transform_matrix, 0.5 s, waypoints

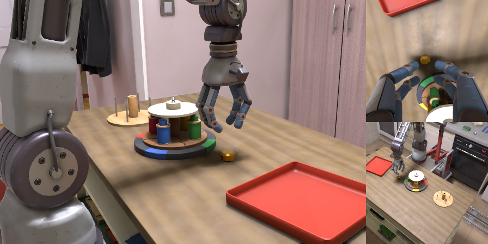R 720 92 94, 1 0 -100, -100 3 -1, 32, tips 19 -24 147, 18 24 147, -18 24 146, -18 -24 147. Base. Camera 251 -664 373, 42 86 -30, 89 -44 -4
matrix: -0.029 -1.000 0.007 0.720 -1.000 0.029 0.002 0.092 -0.003 -0.007 -1.000 0.094; gripper: 0.032; thumb: 0.019 -0.024 0.147; index: 0.018 0.024 0.147; middle: -0.018 0.024 0.146; ring: -0.018 -0.024 0.147
base: 0.000 0.000 0.000

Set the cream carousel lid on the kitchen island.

matrix: -0.115 -0.993 0.002 0.697 -0.993 0.115 0.008 0.157 -0.009 -0.001 -1.000 0.177; thumb: 0.020 -0.024 0.146; index: 0.018 0.024 0.146; ring: -0.018 -0.023 0.146
